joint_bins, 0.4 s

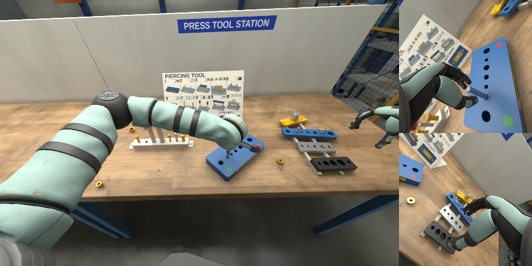R joints 66 89 -45 98 111 -74 34, 542 -371 222, 0 0 -100, 97 26 0, 65, tips 13 0 104, 20 78 106, 5 78 105. L joints 95 37 -84 105 80 -97 125, 516 9 102, 4 1 -100, -100 -3 -4, 26, tips 13 -20 104, 20 -59 105, 5 -59 105. Torso joints 245. Base. Camera 144 19 516, 70 20 -68, 24 -97 -3

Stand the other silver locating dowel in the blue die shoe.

128 128 128 128 128 128 128 207 128 128 128 128 128 128 128 128 128 124 171 139 145 134 141 96 76 128 128 128 128 128 128 128 128 128 128 128 128 128
